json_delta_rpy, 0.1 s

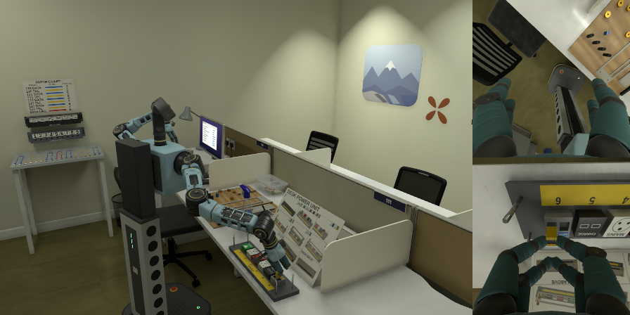R 72 -770 837, 36 -13 -92, 35 94 0, 8, tips 19 -12 130, 19 13 130, -19 6 130, -19 -3 130. L 309 321 1127, 0 1 -100, 34 -94 -1, 112, tips 19 66 131, 19 -66 131, -19 -66 131, -19 66 131. Base. Camera -924 -1514 1672, 68 68 -28, 70 -71 -2

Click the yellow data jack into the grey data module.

{"right": {"position": {"x": 0.1, "y": 0.4, "z": -0.1}, "grip": 0.00}}
